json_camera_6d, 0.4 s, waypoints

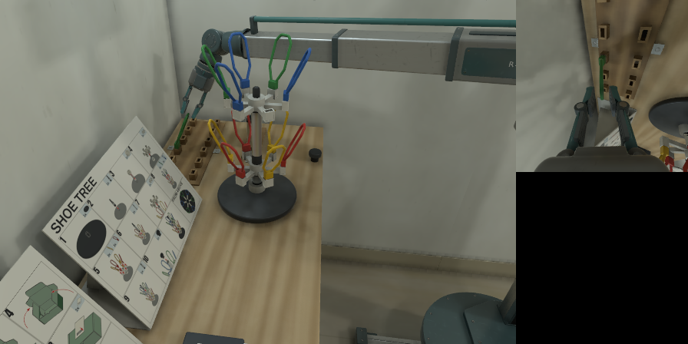R -216 -192 1270, -42 83 36, 91 40 13, 24. Base. Camera 749, -1 -81 -59
{"arm": {"position": [-0.216, -0.192, 1.270], "rotation": [0.036, -0.379, 0.925, 0.907, 0.401, 0.129], "gripper": 0.024}, "base": [0.000, 0.000, 0.000]}

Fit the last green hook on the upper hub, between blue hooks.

{"arm": {"position": [-0.222, -0.178, 1.276], "rotation": [0.036, -0.379, 0.925, 0.907, 0.401, 0.129], "gripper": 0.024}, "base": [0.000, 0.000, 0.000]}
